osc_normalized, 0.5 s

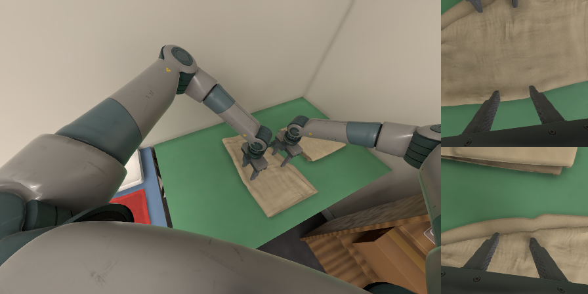R 614 -185 28, 0 0 -100, -78 -62 0, 69. L 479 -35 66, 0 0 -100, -78 -63 0, 67. Base. Head 14 54. Camera 127 16 737, 56 14 -82, 25 -97 0

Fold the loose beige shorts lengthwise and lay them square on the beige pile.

[-0.090, 0.013, -0.011, -0.011, -0.006, 0.032, 0.00, 0.009, -0.066, -0.181, 0.009, -0.007, 0.020, 0.00, 0.000, 0.000, 0.000, 0.000, 0.000]
